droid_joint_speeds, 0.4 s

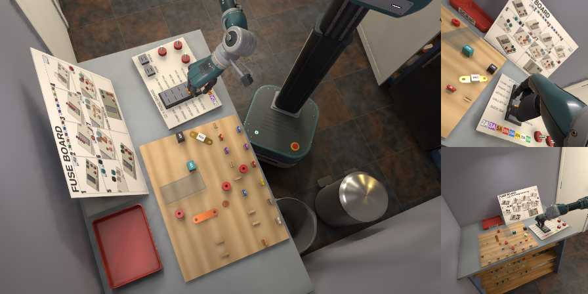R joints -21 59 -5 128 10 -82 85, 375 -367 99, 3 -4 -100, 68 -73 5, 6, tips 15 32 124, 15 62 125, 6 44 75, -10 40 66, -21 39 60. Torso joints 872. Base. Camera 839 -220 1045, -32 -3 -95, -33 94 8

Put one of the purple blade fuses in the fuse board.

[0.94, -0.62, -0.68, -0.23, -0.34, -0.55, -0.21, 0.95, 0.000, 0.000, 0.000, 0.000, 0.000, 0.000, 0.000, 0.000, 0.000, 0.000, 0.000, 0.000, 0.000, 0.000, 0.000, 0.000, 0.000, 0.000, 0.000]
